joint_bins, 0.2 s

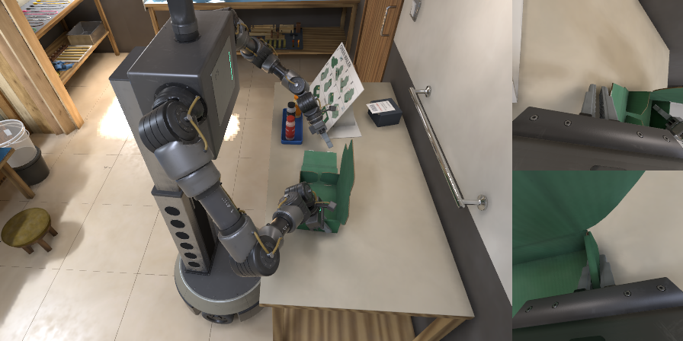R joints 33 25 -81 96 -12 -72 93, 479 -112 805, 55 0 -84, 0 -100 0, 9. L joints 11 52 -44 99 -23 -17 96, 481 296 839, 55 -44 -71, 0 -85 53, 9. Torso joints 877. Base. Camera 368 -776 1821, -14 66 -74, 99 15 -5

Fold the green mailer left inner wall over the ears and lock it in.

128 128 128 128 128 128 128 1 128 128 128 128 128 128 128 22 128 128 128 128
